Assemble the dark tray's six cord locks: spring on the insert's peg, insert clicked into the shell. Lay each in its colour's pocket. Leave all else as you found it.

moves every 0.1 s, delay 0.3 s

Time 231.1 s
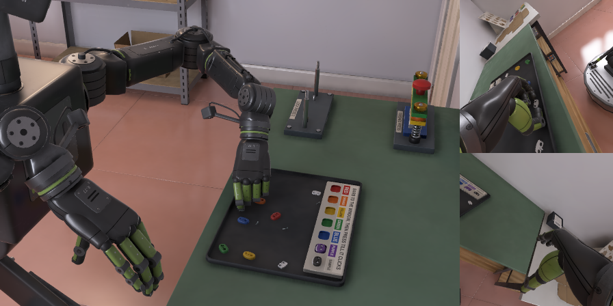C531 R461643421500600500594500466096t515488623i521606624m504606625r487607622l472604602e384626384 L506695531499600497513503599011t518471606i518435608m506457574r490460566l479461560e477643621

hold
Li499500500
Li500501500
hold
Lt501500500
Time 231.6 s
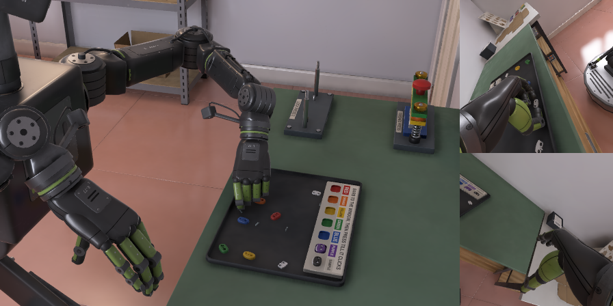C531 R461643421500600500594500466096t515488623i521606624m504606625r487607622l472604602e384626384 L506694531499600497513503599010t517471607i518434608m506457574r490460566l479461560e477643621

hold
hold
hold
Lt500501500
hold
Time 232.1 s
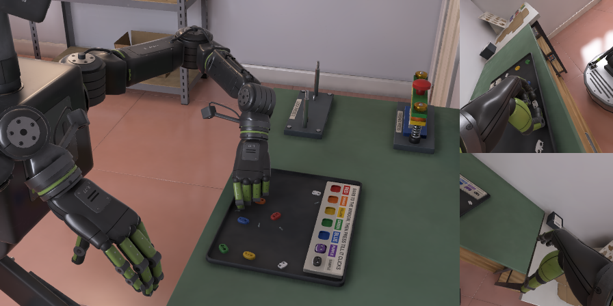C531 R461643421500600500594500466096t515488623i521606624m504606625r487607622l472604602e384626384 L506694531499600497513503599010t517471607i518435608m506457574r490460566l479461560e477643621

hold
hold
Li500499500
hold
hold
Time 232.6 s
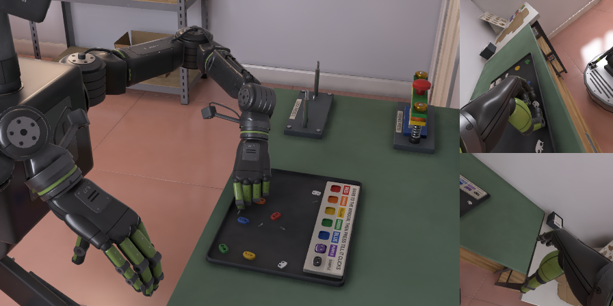C531 R461643421500600500594500466096t515488623i521606624m504606625r487607622l472604602e384626384 L506695531499600497513503599010t517471606i518435608m506457574r490460566l479461560e477643621

hold
hold
hold
Lt501500500
hold
